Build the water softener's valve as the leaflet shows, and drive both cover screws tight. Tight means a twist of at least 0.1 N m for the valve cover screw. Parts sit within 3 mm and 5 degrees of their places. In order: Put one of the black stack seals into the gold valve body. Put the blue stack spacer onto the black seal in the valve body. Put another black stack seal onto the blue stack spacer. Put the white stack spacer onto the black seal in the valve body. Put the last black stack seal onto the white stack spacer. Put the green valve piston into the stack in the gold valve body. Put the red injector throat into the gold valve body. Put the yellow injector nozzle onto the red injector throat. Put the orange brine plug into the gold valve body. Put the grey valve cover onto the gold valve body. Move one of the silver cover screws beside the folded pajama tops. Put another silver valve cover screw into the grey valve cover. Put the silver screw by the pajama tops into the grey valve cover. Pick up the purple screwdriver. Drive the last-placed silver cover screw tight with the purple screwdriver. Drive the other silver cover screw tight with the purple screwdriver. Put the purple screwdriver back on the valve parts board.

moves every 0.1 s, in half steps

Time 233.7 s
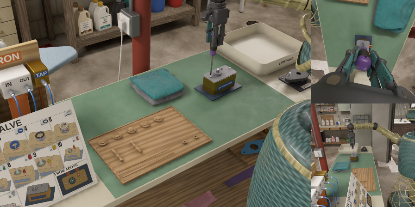C537 R560692618503600501449501586031e675650595

R502494498500394498500e506516505
R502496498500396498500
R502500498498396500500
R502500498498394500500e508520505
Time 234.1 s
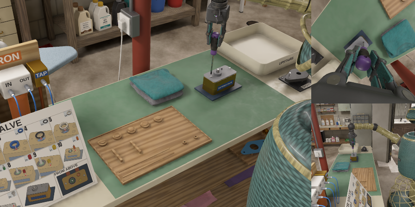C537 R561691618502600503403501525031e677653596

R502498498500408500500
R500500498500448500500
R500498498500482500500
hold
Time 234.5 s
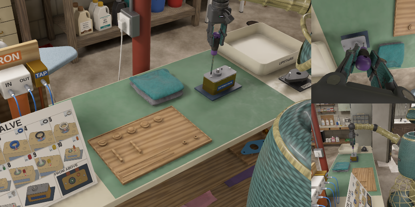C537 R561691618500600504402500482031e678656596

hold
hold
R498504498
R500510498
R500512498
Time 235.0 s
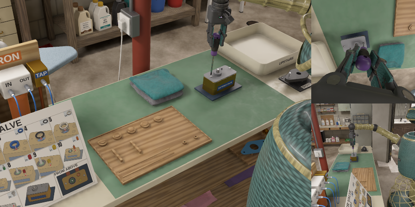C537 R561692618500600504402500482031e678656596

R500510498
R500510498
R498512500500502500500
R498512500500512500500
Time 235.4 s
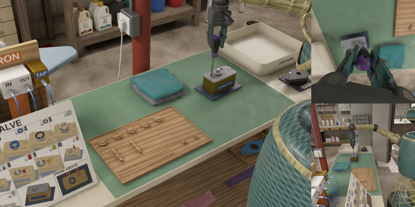C537 R562694618500600503402500482031e679657596

R498516500500530500500
R498516500500560500500
R498518500500588500500e496498500
R498518502500602500500e494496499
